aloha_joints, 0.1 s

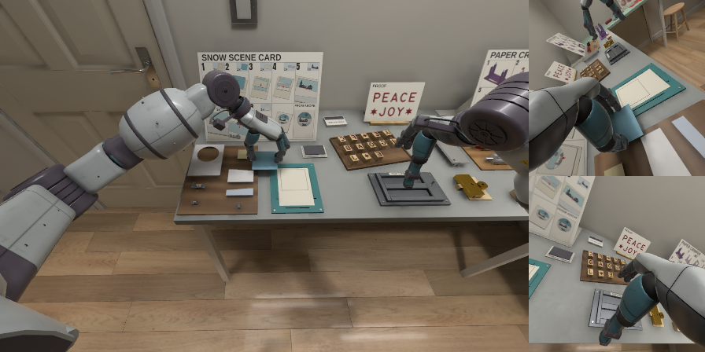R joints 77 53 -45 125 -136 90 -127, 680 -217 156, 0 0 -100, 100 0 0, 119, tips 21 -14 152, 30 130 154, 6 130 155. L joints 70 45 -41 105 80 -75 -31, 689 160 56, -1 0 -100, -30 95 0, 58, tips 21 -18 154, 34 -95 155, 9 -97 155. Torso joints 429. Base. Head 17 51. Camera 213 22 557, 61 18 -77, 29 -96 0
[1.226, 0.785, -0.716, 1.828, 1.393, -1.315, -0.535, 0.48, 0.021, -0.018, 0.154, 0.034, -0.095, 0.155, 0.009, -0.097, 0.155, 1.344, 0.923, -0.783, 2.176, -2.367, 1.577, -2.209, 1.00, 0.021, -0.014, 0.152, 0.030, 0.130, 0.154, 0.006, 0.130, 0.155, 0.429, 0.000, 0.000, 0.000, 0.291, 0.882]

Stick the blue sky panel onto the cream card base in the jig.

[1.235, 0.725, -0.752, 1.876, 1.323, -1.314, -0.438, 0.46, 0.021, -0.019, 0.154, 0.034, -0.095, 0.155, 0.009, -0.095, 0.154, 1.343, 0.923, -0.782, 2.176, -2.367, 1.575, -2.209, 1.00, 0.021, -0.014, 0.152, 0.030, 0.130, 0.154, 0.006, 0.130, 0.155, 0.429, 0.000, 0.000, 0.000, 0.290, 0.882]
